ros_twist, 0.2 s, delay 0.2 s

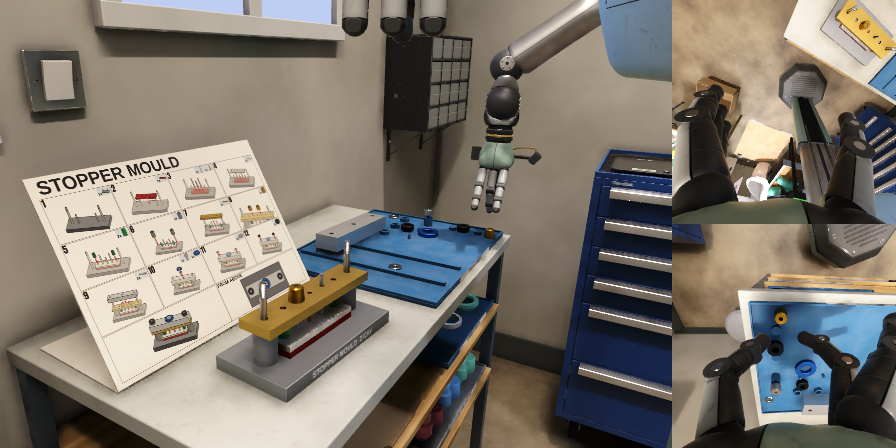R 170 -568 92, 2 6 -100, 27 96 6, 31, tips 0 -25 145, 23 102 129, 0 24 146, -23 103 129. L 372 239 446, 0 0 -100, 0 -100 0, 126, tips 0 76 145, 23 -74 147, 0 -74 147, -23 -74 147. Base. Camera 355 640 418, 14 -94 -31, -99 -15 1

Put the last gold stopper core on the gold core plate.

right_twist: {linear: {x: -0.004, y: -0.003, z: -0.044}, angular: {x: -0.02, y: 0.01, z: -0.04}}
right_gripper: {position: 0.031}
right_thumb: {thumb_x: 0.000, thumb_y: 0.000, thumb_z: 0.000}
right_index: {index_x: 0.000, index_y: 0.000, index_z: 0.000}
right_middle: {middle_x: 0.000, middle_y: 0.000, middle_z: 0.000}
right_ring: {ring_x: 0.000, ring_y: 0.000, ring_z: 0.000}
left_twist: {linear: {x: 0.000, y: 0.000, z: 0.000}, angular: {x: 0.00, y: 0.00, z: 0.00}}
left_gripper: {position: 0.126}
left_thumb: {thumb_x: 0.000, thumb_y: 0.000, thumb_z: 0.000}
left_index: {index_x: 0.000, index_y: 0.000, index_z: 0.000}
left_middle: {middle_x: 0.000, middle_y: 0.000, middle_z: 0.000}
left_ring: {ring_x: 0.000, ring_y: 0.000, ring_z: 0.000}
cmd_vel: {linear: {x: 0.000, y: 0.000}, angular: {z: 0.00}}
